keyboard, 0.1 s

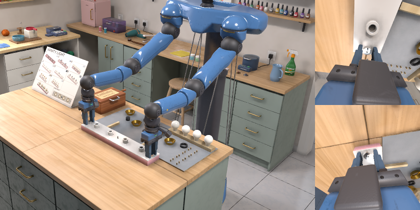R -333 952 1792, 0 100 1, 66 0 75, 35. L 10 953 1492, 1 100 0, 66 0 75, 30. Base. Camera 999, 2 43 90, 100 -4 0

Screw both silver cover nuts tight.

L> z5
